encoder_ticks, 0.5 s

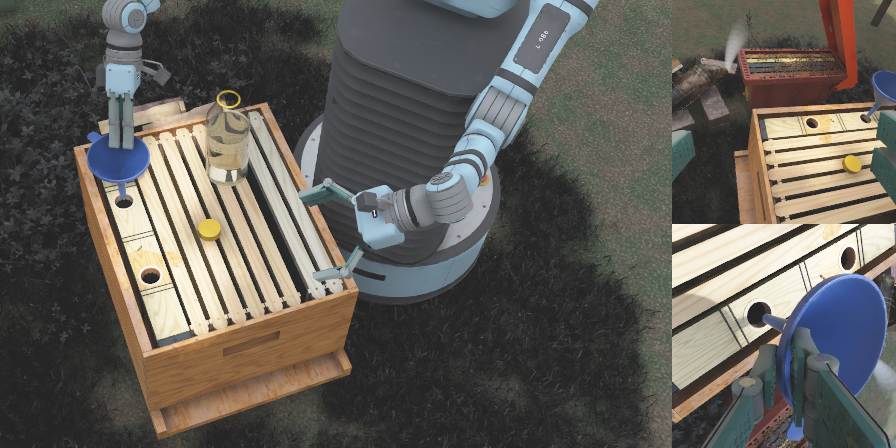R joints 3 51 72 73 -56 47, 417 -470 552, 51 20 -84, 78 30 54, 9. L joints 45 -8 63 45 -76 135, 583 -31 727, 36 -78 -51, -83 -52 20, 120. Torso joints 113. Camera 1359 176 1909, -57 -12 -82, -37 92 12
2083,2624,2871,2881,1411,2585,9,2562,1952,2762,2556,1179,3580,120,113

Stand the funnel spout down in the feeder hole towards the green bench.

2154,2536,2691,2861,1431,2437,0,2562,1952,2762,2556,1179,3580,120,113
